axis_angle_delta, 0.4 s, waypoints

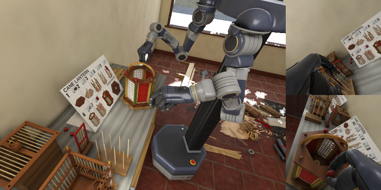R 409 -143 241, -9 10 -99, 74 68 0, 11, tips 15 32 124, 24 59 125, 7 58 125, -10 43 56, -22 42 51. L 402 369 336, 37 -7 -93, -91 19 -37, 30, tips 15 -24 125, 24 -69 125, 7 -69 125, -10 -40 66, -21 -39 60. Base. Camera 519 767 735, -10 -75 -65, -99 5 9

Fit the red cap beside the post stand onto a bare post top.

right position: -0.1 0.0 -0.7; gripper: 1.3; thumb: 0.0 -0.2 0.0; index: 0.0 0.2 0.0; middle: 0.0 0.2 0.0; ring: 0.0 0.0 0.0; little: 0.1 -0.1 0.1
left position: 0.0 0.0 0.0; gripper: 3.0; thumb: 0.0 0.1 -0.1; index: 0.0 0.0 0.0; middle: 0.0 0.0 0.0; ring: 0.0 0.0 0.0; little: 0.0 0.0 0.0
base: 0.0 0.0 0.0
